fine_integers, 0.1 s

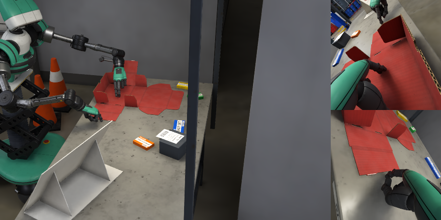R 624 -356 791, 2 -6 -100, 74 67 -3, 0, tips 32 78 95, 28 110 121, 5 40 64, -10 38 59, -22 38 54. L 661 23 795, 2 -3 -100, -26 96 -3, 96, tips 15 13 122, 23 -104 125, 6 -107 125, -10 -40 66, -21 -39 60. Base. Camera 1364 -2209 2071, -16 84 -52, 98 18 0
62426,-35592,79087,12498,28359,-783,0,3248,7758,9472,2803,10981,12147,511,3981,6394,-999,3766,5871,-2155,3781,5412,66053,2318,79475,-4113,30930,-483,9600,1488,1299,12172,2336,-10383,12495,607,-10673,12530,-956,-3985,6601,-2145,-3867,5974,0,0,0

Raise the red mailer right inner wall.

62545,-34164,78453,12630,28407,-1047,0,3242,7759,9465,2743,10912,12180,516,4003,6466,-1024,3807,5916,-2125,3785,5397,66001,2423,77442,-4087,31156,-58,8865,1485,815,12351,2395,-10582,12448,630,-10257,12709,-960,-3982,6609,-2089,-3857,5944,-1,11,5
